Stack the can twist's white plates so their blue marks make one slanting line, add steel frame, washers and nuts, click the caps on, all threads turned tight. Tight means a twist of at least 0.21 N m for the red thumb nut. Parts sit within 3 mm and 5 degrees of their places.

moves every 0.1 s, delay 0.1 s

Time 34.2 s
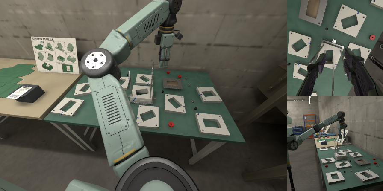C545 R527567385500600500514500401042e470540325

R512499492500539500500e503495499
R512499492500539500500
R512500493500539500500
R511500493500539500500
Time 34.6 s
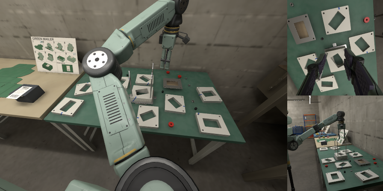C545 R532566382500600500458500409042e471540325

R512499493500539500500e504496500
R512499492500539500500e504493499
R512499492500539501500e505498501
R511501493500538500500e505505505
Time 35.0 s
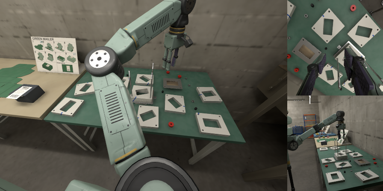C545 R537566379500600500415500447042e472539326

R511506494500536500500e503506504
R510512494500532500500e500500500
R508520495500527500500e497502500
R506528496500522500500
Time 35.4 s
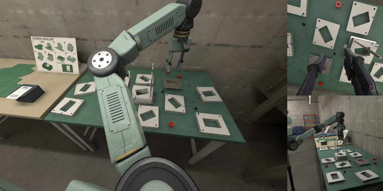C545 R542570376500600500400500494042e473541327

R504538497500516500500
R503547498500511500500
R502555499500506500500
R501561500
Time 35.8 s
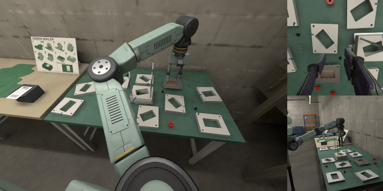C545 R543587375499600501401499516042e470548328

R500563500
R500564500
R500560500
R500553500
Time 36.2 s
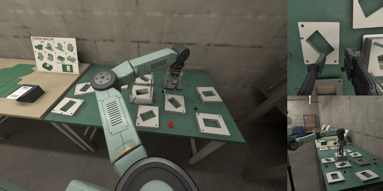C545 R544614375499600500401499517042e466561330

R500538500
R500522500
R500509500
hold
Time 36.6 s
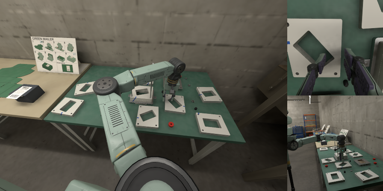C545 R544628375499600500401499517042e465569330

hold
hold
Re501492500
Re501477498
Re503466497
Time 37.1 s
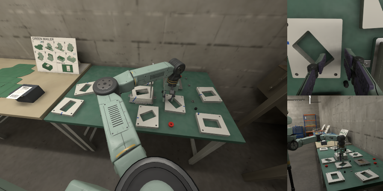C545 R544628375500600500401500517042e465569330

Re505463496
Re507463495
Re509464494
Re511465494
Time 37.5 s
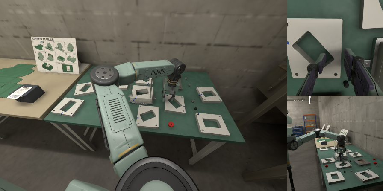C545 R544628375499600500401499517042e467554329

Re513466493
Re510477495
hold
hold
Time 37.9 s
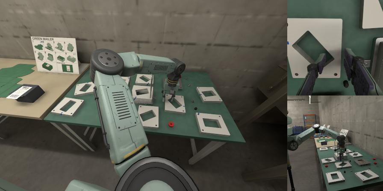C545 R544628375499600501401499517042e472541326

R500503500
R500507500e496510503
R500513500e494519505
R500516500499501499500
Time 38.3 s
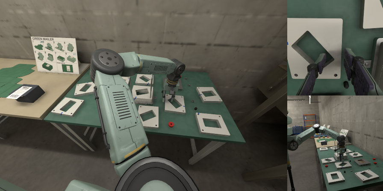C545 R544630375500600500401500517042e472542327

R500514500
R500509500500500500500
hold
hold
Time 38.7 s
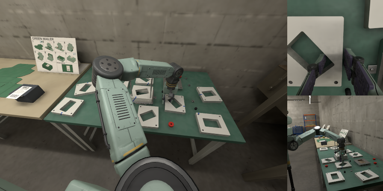C545 R544635375500600500402500517042e471547328

hold
R500501500500500500460
R500501500500500500460
R500501500500500500460
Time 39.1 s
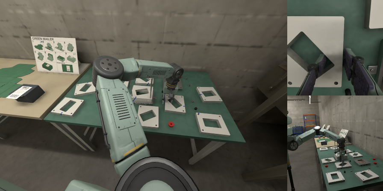C545 R544635375500600500401500517039e471547328

hold
hold
hold
hold
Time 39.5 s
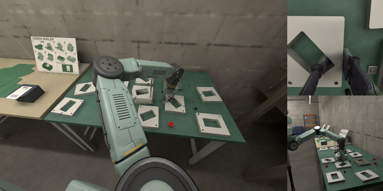C545 R544635375500600500401500517031e471547328

hold
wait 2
R500496500
R500489500
R501476500e493500497
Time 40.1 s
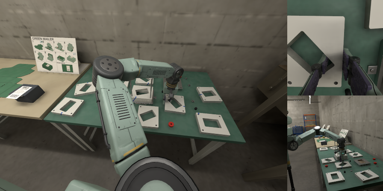C545 R544635375500600500401500517030e471547328

R500463500e492498496
R500450500e492497495
R501441501e495494495
R500437500e498496497
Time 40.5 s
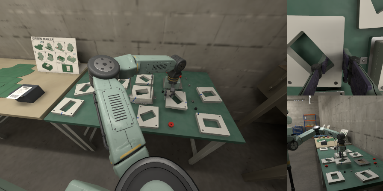C545 R544620375500600500402500517030e468546326

R500434500e502488496
R500436500e507479494
R501438500500498500500e510474493
R500441500500495499500e510482496
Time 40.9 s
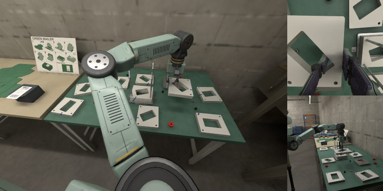C545 R543594375500600500401500517030e469541324

R498449501500491499500e509489499
R495460503499485500500e508490498
R494468505500479500500
R492478505500473500500
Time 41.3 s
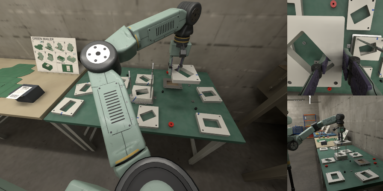C545 R542572375500600500400500504030e473534323

R491485506500469500500
R489492508500464500500e499501500
R488498508500463499500
R488501508500461499500
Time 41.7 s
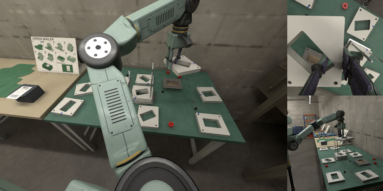C545 R539565378500600500409500459030e474531321

R488499507500460499500e495500498
R488499507501460499500e495504501
R487499508501461499500
R487499508500461499500
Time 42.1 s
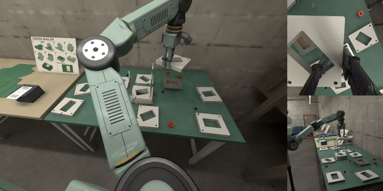C545 R534565381500600500446500416030e472531321

R489498508500461499500e498499499
R489499508500460500500e498504501
R488500508501460500500e498501500
R488499507501460500500
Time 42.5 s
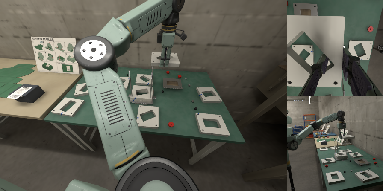C545 R528565385501600500501500400030e471531320

R488498507501461500500
R488499508501461500500e498501500
R487499508501460500500e498504502
R487500508500460500500e499500500
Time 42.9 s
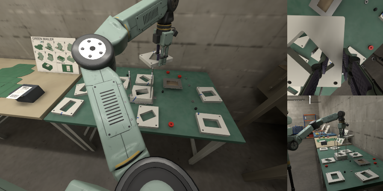C545 R523565388500600501557501418030e470530320

R487499508500460500500
R489499507501462500500
R488499507501460500500e500500500
R488499507501461500500e500504504
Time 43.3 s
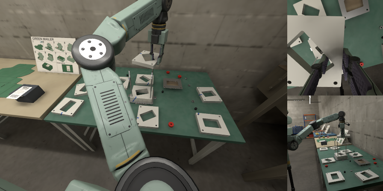C545 R518566392500600500593500463030e470530319

R488499508500460500500
R488499508500460501500
R488499508501461501500
R488499508501460501500
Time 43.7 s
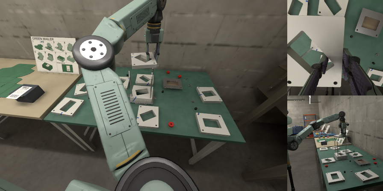C545 R513565395500600500598500521030e470531320

R487499507500460500500
R488499507500460500500
R488499508500460501500
R489499508500461501500e503506505
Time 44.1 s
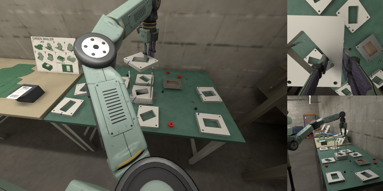C545 R508565398500600500569500572030e471529319

R489500507500463500500
R490503505500470500500
R493505504500477501500
R497505502499487501500
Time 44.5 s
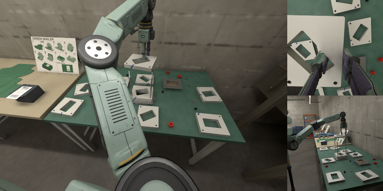C545 R503566401499600500523500597030e472531320

R499505501
hold
R500500499500500500500
hold
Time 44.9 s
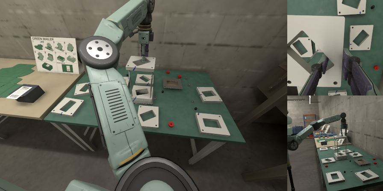C545 R502568402499600499512501599030e472531321

hold
R500500500499500499500
R500500500499499499500
R500502500
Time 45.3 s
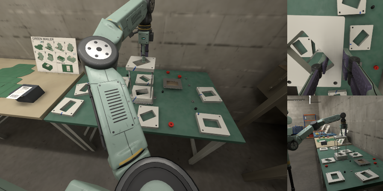C545 R502569402499600500512501599030e471531321

R501503500500499500500
R500505500
R500506500
R500505500
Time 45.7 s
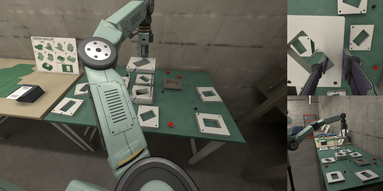C545 R502570402500600500510500599030e471532321

R500503500
R500501500499499500500
hold
R500499499
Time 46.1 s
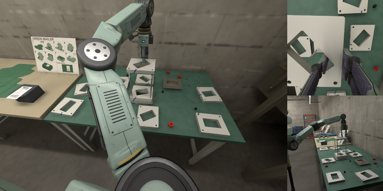C545 R502572402500600499510501600030e470533321

hold
R500499499
R500504500
R500511500
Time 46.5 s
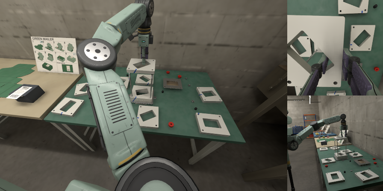C545 R502572402500600499510501600030e470533321

R500523500
R500533500
R500543500
R500547500
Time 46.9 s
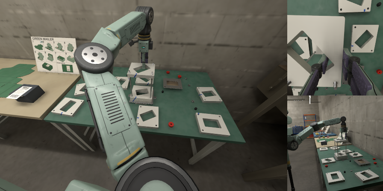C545 R502581402500600499510501600030e467536321

R500550500
R500550500
R500549500
R500547499
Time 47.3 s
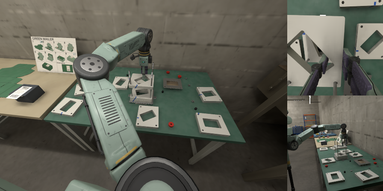C545 R502602402500600499510501600030e462544322

R500538499
R500528500
R500516500
R500508500
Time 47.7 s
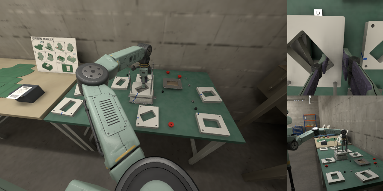C545 R502619402500600499510501600030e459551323

R500502500
R500501500500500500510
R500500500500500499509
hold
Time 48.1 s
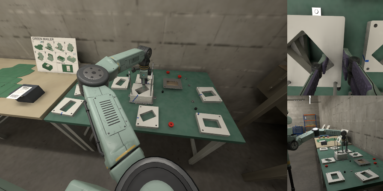C545 R503622402500600499510501600031e459553324

hold
hold
hold
R500493499
R500485499
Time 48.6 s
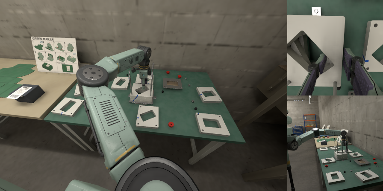C545 R502622402501600499510501600039e459553323

R500480500
R500482500
R500489500
R500496500
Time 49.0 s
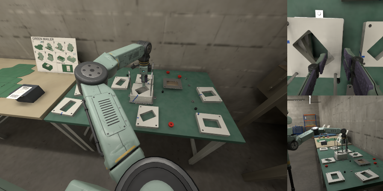C545 R502614402501600499509500600039e459550323

hold
hold
B501500501
B508501505
B522502512
